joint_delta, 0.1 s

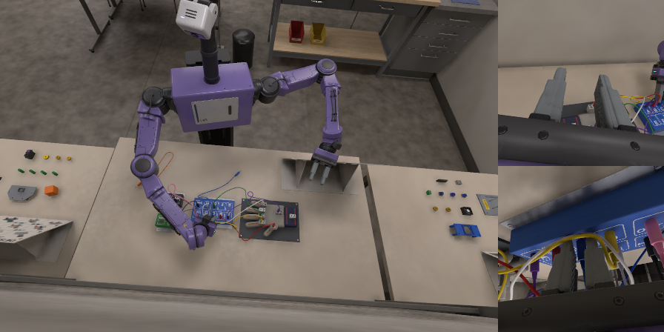R joints 77 19 84 51 83 113 22, 519 -92 859, -53 31 -79, -50 -87 0, 15. L joints 68 107 106 123 -16 -20 116, 514 351 1118, 81 -54 -24, -55 -83 0, 36. Torso joints 766. Base. Camera 837 -43 1960, -45 14 -88, 20 98 6

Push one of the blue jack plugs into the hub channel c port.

R500498499496500501497510 L499499500499499501500500 B500500500
